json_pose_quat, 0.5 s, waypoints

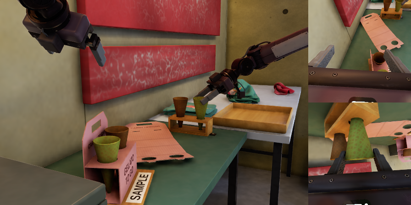R 452 -186 132, 54 63 -57, -75 66 1, 58. L 483 368 320, 42 -73 -54, -90 -36 -23, 110. Base. Camera -16 790 334, 56 -80 -19, -82 -57 -1
{"right": {"position": [0.452, -0.186, 0.132], "rotation": [0.422, -0.362, 0.807, 0.198], "gripper": 0.058}, "left": {"position": [0.483, 0.368, 0.320], "rotation": [0.181, 0.694, -0.536, 0.446], "gripper": 0.110}, "base": [0.000, 0.000, 0.000]}

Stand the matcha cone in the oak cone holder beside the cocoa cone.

{"right": {"position": [0.453, -0.186, 0.126], "rotation": [0.421, -0.362, 0.807, 0.198], "gripper": 0.069}, "left": {"position": [0.482, 0.368, 0.320], "rotation": [0.180, 0.694, -0.537, 0.446]}}
